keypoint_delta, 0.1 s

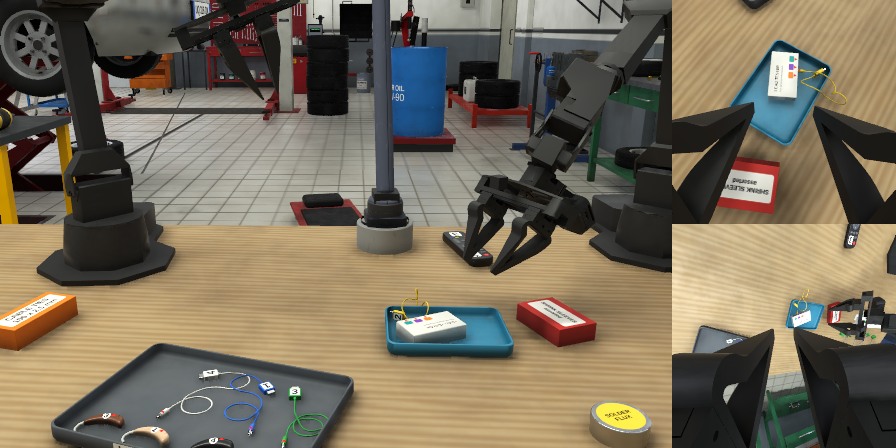R -85 69 805, 37 93 0, 90 -36 23, 18. L 188 280 765, -54 80 -26, -43 1 90, 54. Camera 374, 0 29 96, 100 0 0

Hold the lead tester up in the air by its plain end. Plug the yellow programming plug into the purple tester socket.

R500500500500500500500500500 L525473518502500496498500504
